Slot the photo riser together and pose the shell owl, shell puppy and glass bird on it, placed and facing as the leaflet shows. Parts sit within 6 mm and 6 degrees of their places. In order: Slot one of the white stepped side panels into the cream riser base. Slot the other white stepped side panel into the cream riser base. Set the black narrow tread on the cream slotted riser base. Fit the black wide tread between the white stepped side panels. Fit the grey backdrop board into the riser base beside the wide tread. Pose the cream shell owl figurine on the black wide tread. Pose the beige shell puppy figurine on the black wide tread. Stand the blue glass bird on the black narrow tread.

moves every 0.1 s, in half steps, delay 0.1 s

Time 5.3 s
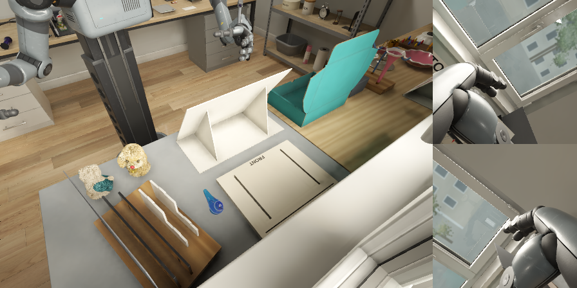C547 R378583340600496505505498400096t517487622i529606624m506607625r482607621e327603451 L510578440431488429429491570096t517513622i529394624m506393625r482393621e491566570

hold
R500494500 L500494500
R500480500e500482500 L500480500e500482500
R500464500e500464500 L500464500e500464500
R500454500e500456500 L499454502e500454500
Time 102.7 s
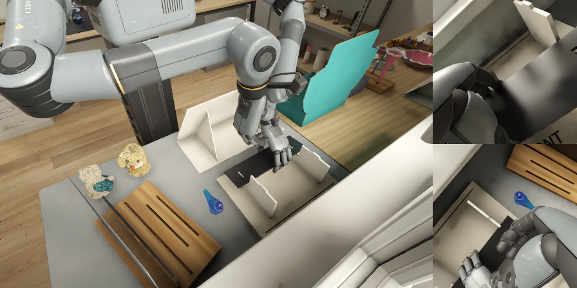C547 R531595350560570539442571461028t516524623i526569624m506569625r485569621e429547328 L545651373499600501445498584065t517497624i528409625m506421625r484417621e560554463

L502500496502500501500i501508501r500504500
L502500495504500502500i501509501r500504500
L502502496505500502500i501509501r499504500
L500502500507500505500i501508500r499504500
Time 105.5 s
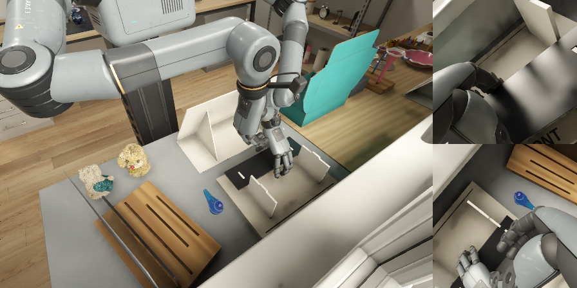C547 R531595350560570539442571461028t516524623i526569624m506569625r485569621e429547328 L545653373494599509446489583096t517513622i529396624m506393625r482393621e559553459

hold
Li500496499
Li501495498
hold
Li500499500
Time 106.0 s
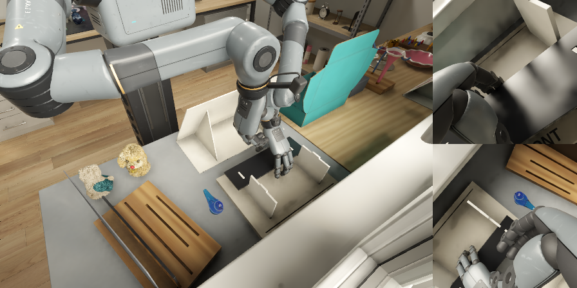C547 R531595350560570539442571461028t516524623i526569624m506569625r485569621e429547328 L545653373494599509446489583096t517513622i529393623m506393625r482393621e559553459

hold
L499502502
R496502498499500502500t500503500i500499500m500497500r500498500 L499498502
R484506491493498506500t500505500i500497500m500495500r500496500 L500478500i500501500
R469512482490496509500i500497500r500496500 L502454496
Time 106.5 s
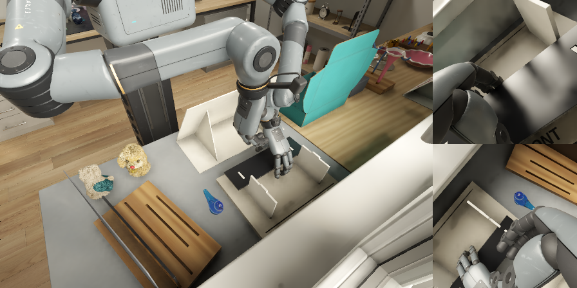C547 R530595350559571538441570460026t517526623i525569624m506568625r486568621e428547328 L545652373494599509446489583096t517513622i529393623m506393625r482393621e560552459

R454518475485496513500i500496500r500497500 L503434497
R441524470482496516500t501503499i500499500 L507422494502498501500
R432526466479496519500t501513496i500494498m500496498 L520412489507488503500
R424530460475494522500t501500500i500501500m500499500 L533408484514480508500
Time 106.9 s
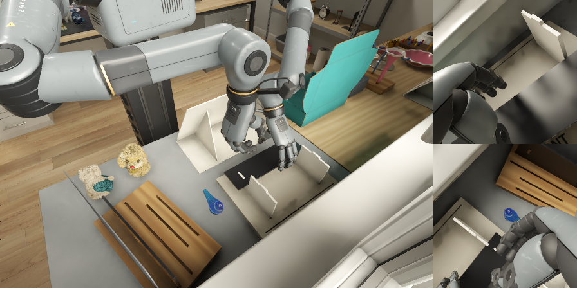C547 R521599345551580532436560452019t517529623i525565624m506564625r486565621e424545326 L546640372494599509445489583096t517513622i529394623m506393625r482393621e562546461

R421532457474494524500t501507498i500496499m500497499e467482490 L543420482518474510500
R421534457474494524500t501512496i499492498m500496499 L548434480518470510500
R421532457475494522500t499496501i500503501m500501500 L548446480515468511500
R420532458477494523500t499491503i500504502m500504501 L549452482513468510500
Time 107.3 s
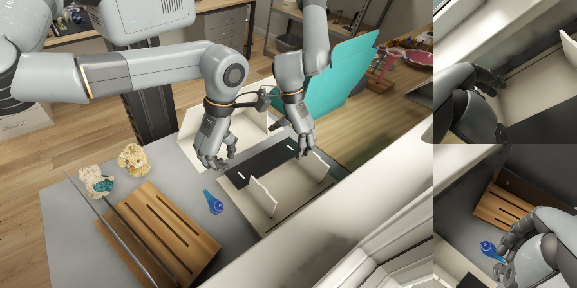C547 R501607334533593516430536438001t518542620i525558622m506560623r486565621e415542324 L556621368483597519430475567096t517513622i529394623m506393625r482393621e564537457

R418530458477494523500 L550454491509466510500
R418530458475494522500m500502501 L547452497503466514500
R418530458475496522500e466492498 L547452507497468516500
R420530458478496521500t500499500e468490499 L544454515494470519500
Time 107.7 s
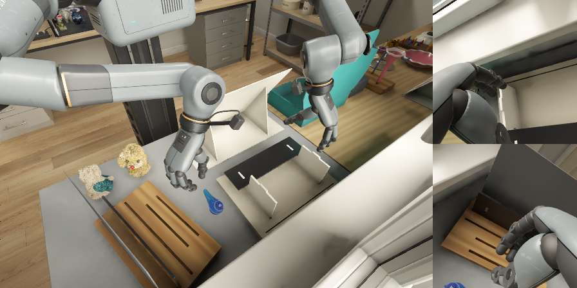C547 R484613325519598502429515432017t517531623i525564625m506564624r486565621e408542324 L564611366471594518419466548096t517513622i529394623m506393625r482393621e564534455

R422528459478494521500e467494501 L541458520489472521500
R423528462479494519500e471498502 L537462525485476524500
R430524465482496516500 L534464528482478525500
R438522466485496515500 L530466531482480527500
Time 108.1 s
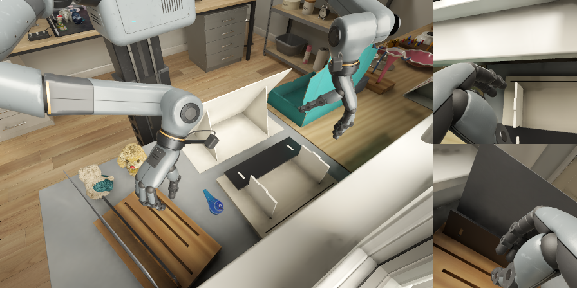C547 R467620316504599486431493428018t517530623i525564625m506564625r486565621e401540324 L573602369454589503417455534096t517513622i529394623m506393625r482393621e565532463

R447520472485496513500 L528466532482482527500
R456518476487496510500 L528468532480484526500
R469518482490498507500 L526472531482484527500
R478520486496500505500 L524474530484486526500
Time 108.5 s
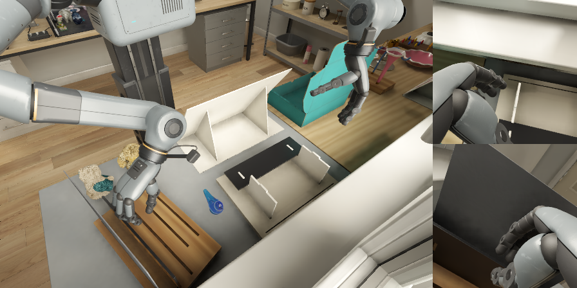C547 R453625308494597475435477428018t517530623i525564625m506564625r486565621e396541325 L579593376436575481424442530096t517513622i529394623m506393625r482393621e565533478

R490512493498500504500 L521476527485488524500
R497504497 L518480523487488520500
R500500500 L514484519490490518500
L511486516491494516500
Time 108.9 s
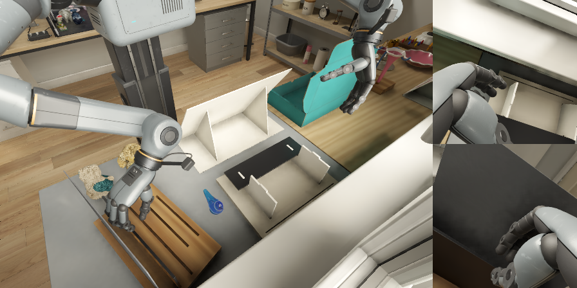C547 R451627307492596474435475428018t517530623i525564625m506564625r486565621e396542325 L583588380428562469431434529096t517513622i529394623m506393625r482393621e564533483

L507492510
L504498502499498502500
hold
L498500499
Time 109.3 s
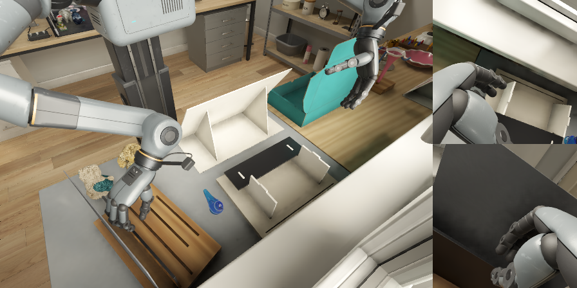C547 R451627307492596474435475428018t517530623i525564625m506564625r486565621e396542325 L585586382425556465435431530096t517513622i529394623m506393625r482393621e563534485

R499502497
R497514492498500499500e504502500
R496528485e506506501
R497538481e508512501
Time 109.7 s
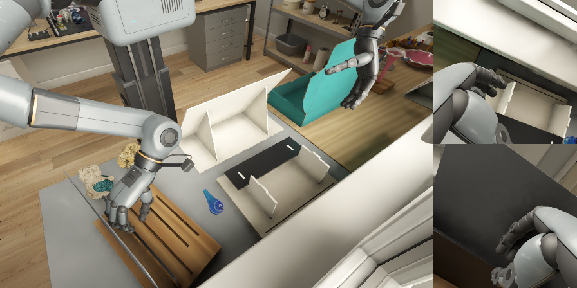C547 R451628306492596473435475428018t517530623i525564625m506564625r486565621e396542325 L584586382425556465434431530096t517513622i529394623m506393625r482393621e563534485

R497544486500498500500
R499544493
R498538499
R499530502
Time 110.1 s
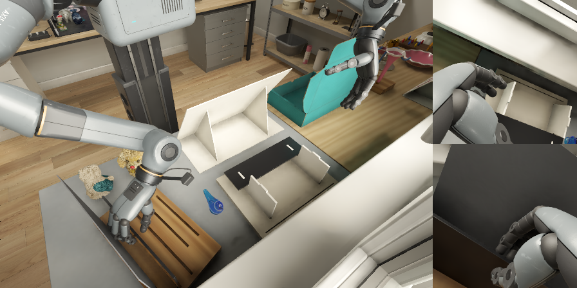C547 R450637303492596473436474428018t517530623i525564625m506564625r486565621e398546326 L584586382425556465434431529096t517513622i529394623m506393625r482393621e563534485

R499522502
R500512500
R500504500
hold
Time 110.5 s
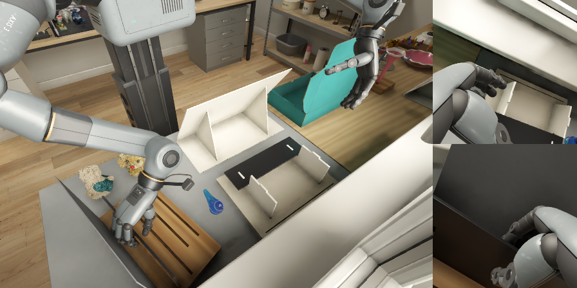C547 R450642303492596473436474428018t517530623i525564625m506564625r486565621e400549327 L584586382425556465434431530096t517513622i529394623m506393625r482393621e563534485

hold
Rt500504500i499494500m500495500r500496500
hold
Rt500504500i499494500m500494500r500496500
Rt500504500i499493499m500494499r500496500
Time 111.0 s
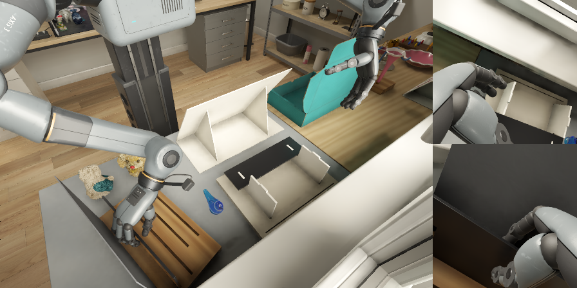C547 R450642303492596473436474428012t517532623i525560625m506561625r486562621e400549327 L584586382425556465434431530096t517513622i529394623m506393625r482393621e563534485

Rt500504500i499494500m500494500r500496500
Rt500504500i500499500m500495500r500496500
Rt500502500m500501500r500496500
Rt501514495i499489496m500496497r501492500
